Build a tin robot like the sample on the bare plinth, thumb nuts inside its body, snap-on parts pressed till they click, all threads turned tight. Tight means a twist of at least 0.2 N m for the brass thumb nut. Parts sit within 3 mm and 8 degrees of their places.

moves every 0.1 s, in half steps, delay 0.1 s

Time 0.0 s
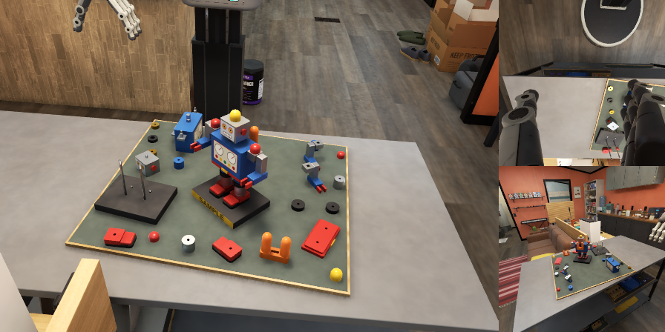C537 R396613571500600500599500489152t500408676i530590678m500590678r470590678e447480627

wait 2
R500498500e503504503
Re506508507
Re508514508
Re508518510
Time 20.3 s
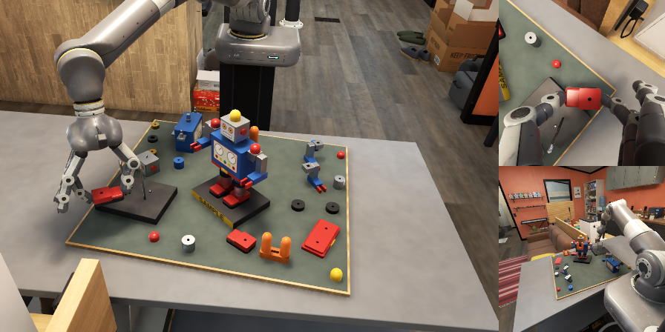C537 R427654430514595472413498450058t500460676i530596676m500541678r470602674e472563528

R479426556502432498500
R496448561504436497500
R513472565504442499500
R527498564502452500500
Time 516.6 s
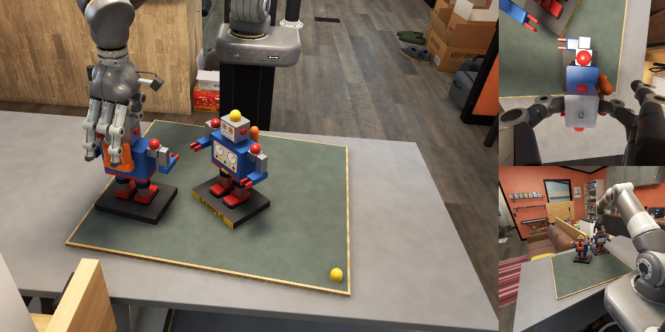C537 R436630449499600499472499404039t500466656i530595676m500529658r470594676e478544537

R500510500
R500502500
R500498500
R500494500
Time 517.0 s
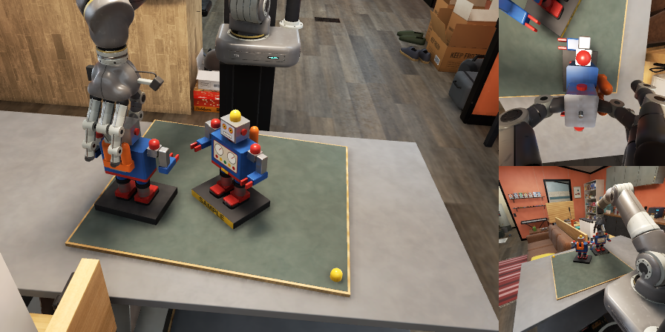C537 R436630449500600500472499404039t500466656i530595676m500528659r470594676e478544537

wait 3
R500498500
hold
hold
Rt500511496m500482493
Rt500501500m500499500
R500500502t500499500m500501500
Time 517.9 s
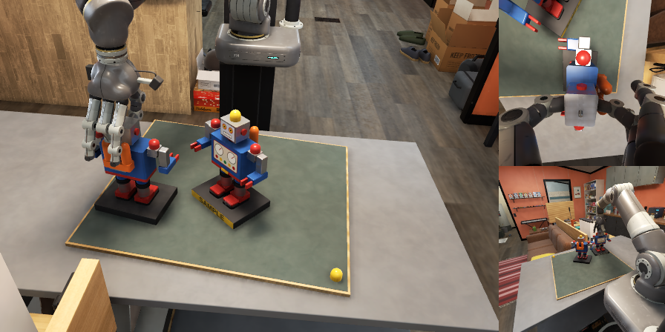C537 R436630449500600500472500404040t500466657i530595676m500528660r470594676e478544537

Rt500497500m500502500
Rt500496501m500502500
Rt500495505i500508496m500508506r500509496
R500500500t500494508i500517491m500510508r500519490
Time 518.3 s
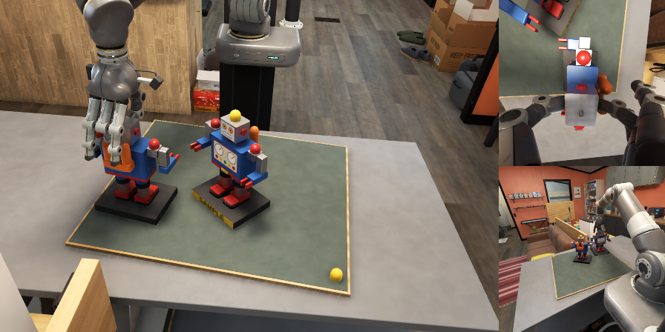C537 R436630449500600500472500404046t500462658i530595676m500532661r470594676e478543537

Rt500497506i500517491m500507506r500523486
Rt500499503i500516490m500502502r500519487
Ri500514489m500499499r500512491
Ri500511491m500499499r500507494
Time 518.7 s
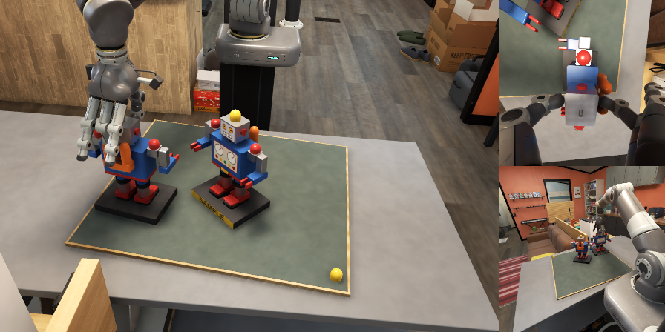C537 R436630449500600500472500404059t500458666i530615665m500540668r470619662e478544537

Rr500504496
Ri500504497
Rr500505496
Rr500505496
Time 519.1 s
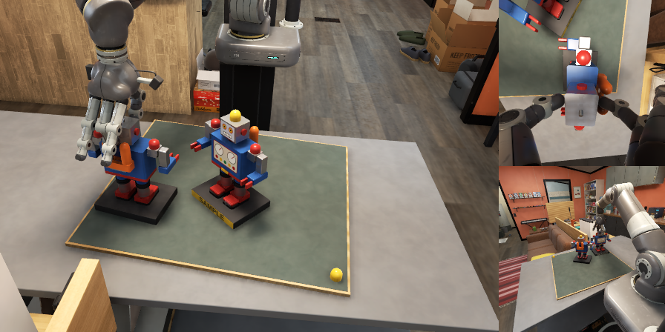C537 R436630449500600500472500404057t500459665i530625657m500539667r470620661e478544537

hold
R500494500r500501499
R500480500
R502462500
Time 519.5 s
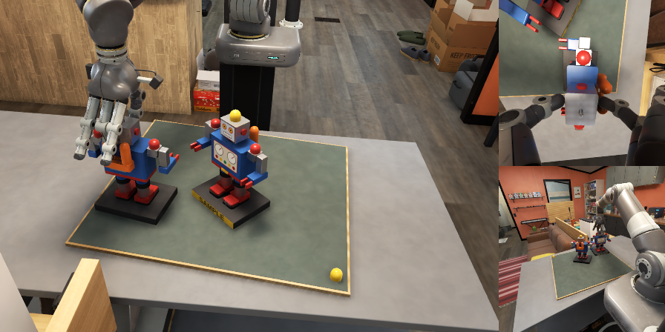C537 R436629449500600500472500404057t500459665i530625657m500539667r470624658e478544537

R508444499500498500500
R519444491500492502500r500502498
R537458482501482504500
R560486470501472508500
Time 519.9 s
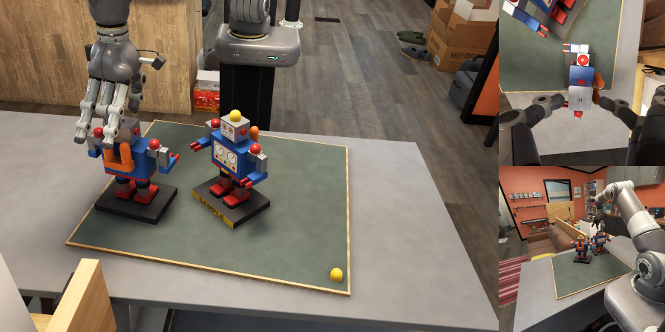C537 R439618447499600499477499403057t500459665i530625657m500539667r470623658e480542538

R579514461502464510500
R592534456502460510500
R596544454500458510500
R596546454498456511500
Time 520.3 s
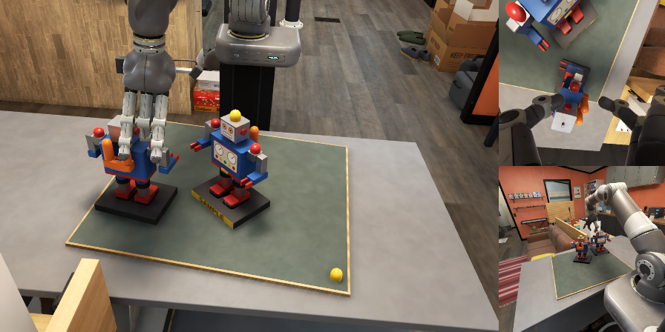C537 R457621439492600499504499400057t500459665i530625657m500539667r470623659e488543535

R596544454496456511500
R596544454493456509500
R596544454493456509500
R596544454493456509500
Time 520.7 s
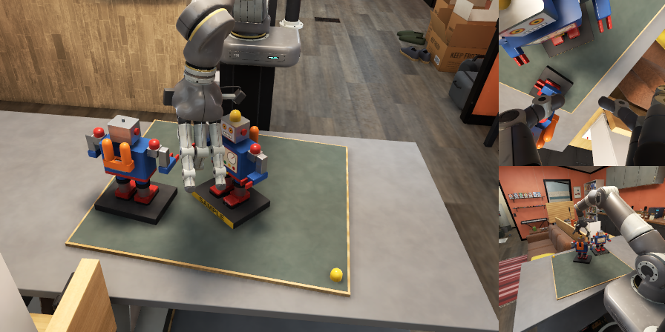C537 R478632428486599492538498407057t500459665i530625657m500539667r470623659e498546530

R596544454493456509500
R596546456491456508500
R594546456491456506500
R594548458491456506500
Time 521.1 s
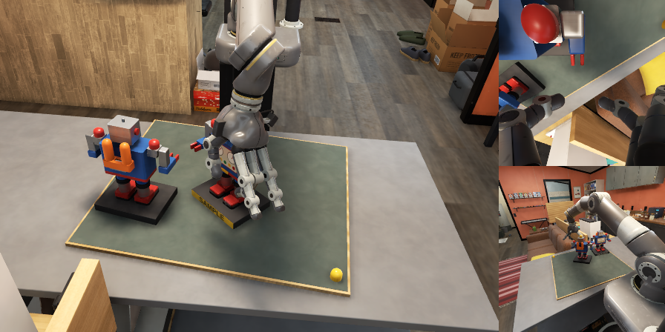C537 R499642418484597483567498426057t500459665i530625657m500539667r470623659e506551526

R593550460489456506500
R595550462488456504500
R593550462488456504500
R593552462488456502500
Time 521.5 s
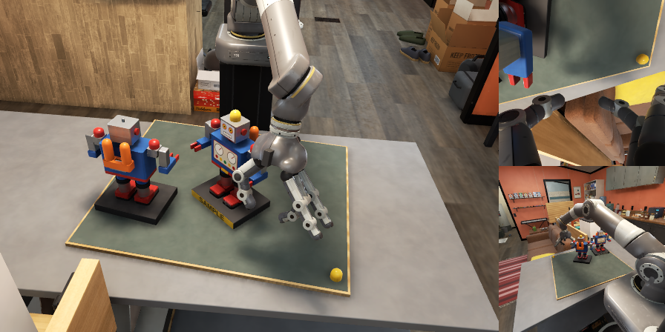C537 R520652409487595471588497452057t500459665i530625657m500539667r470623659e514558523

R593554462488456502500
R591552462486456500500
R593554462488456500500
R585550465488458500500
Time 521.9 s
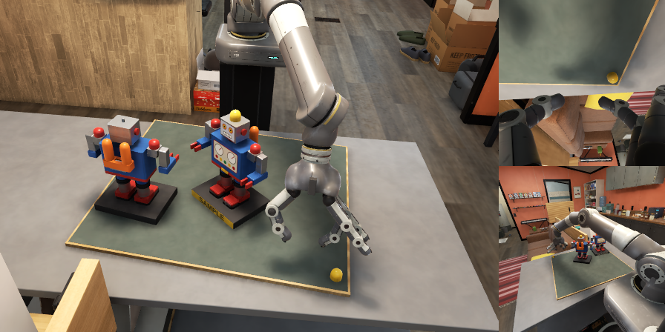C537 R541664400497592461599497485057t500459665i530625657m500539667r470623659e519569519

R576546469489462498500
R557532474491472497500
R536522482493482497500
R520512488495490497500
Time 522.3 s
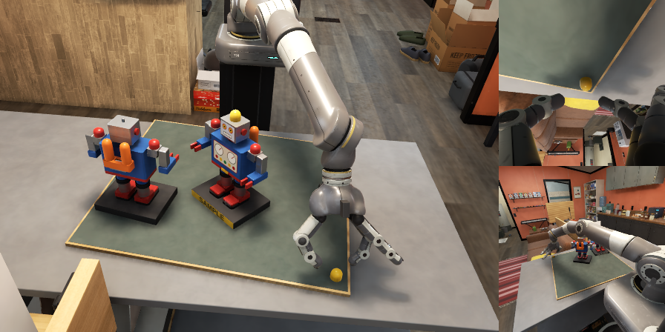C537 R557673394508590457599496510057t500459665i530625657m500539667r470623659e524584516

hold
R500500498498498498500
hold
R500500500500500500500
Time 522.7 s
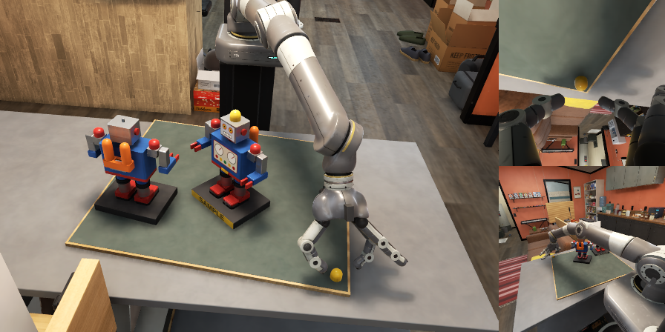C537 R559674393510589455599495514057t500459665i530625657m500539667r470623659e524587515

R500500500
hold
hold
hold
hold
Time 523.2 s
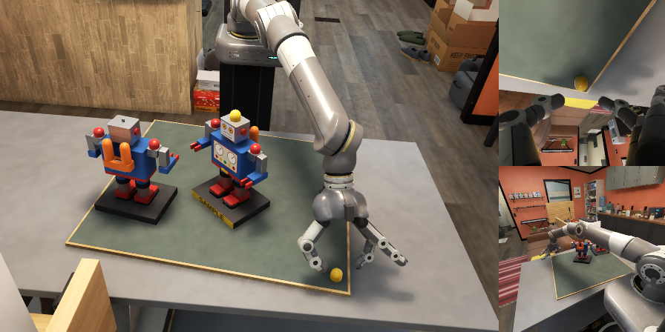C537 R559674393510589455599495513057t500459665i530625657m500539667r470623659e524587515

hold
R500506500t500508493m500492493r500502498
R500514500t500507497m500496499
R500524502t500510497i500497502m500485496r500499501
R500530502t500503497i500500499m500498498r500503498
R500532500t500504497i500501499m500500496
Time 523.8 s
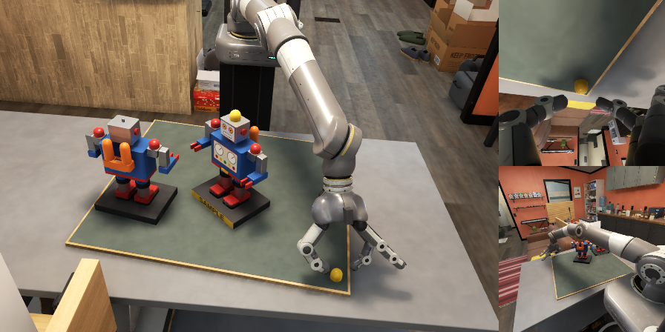C537 R559677393510589456599495513044t500465661i530624658m500532664r470622660e524589515

R500530500t500497498m500501498
R500520500t500498500
R500512500t500502500m500499499
Rt500503500m500499500
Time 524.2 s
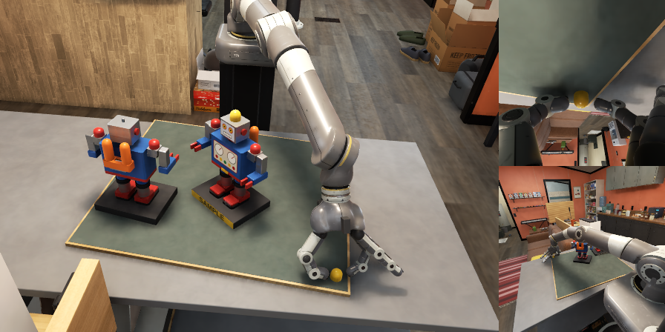C537 R559683393510589456599495513040t500467658i530625657m500530660r470623658e524593515

R500502500m500499500
hold
hold
Rt500504500m500496500
Rm500495500
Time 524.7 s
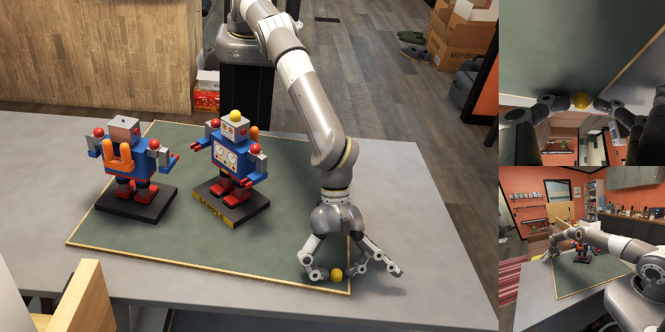C537 R559684393510589455599496513036t500469658i530625657m500529660r470624658e525594515

Rt500504500m500495500
Rt500503500m500495500
Rt500503500m500495500
Rt500503500m500495500
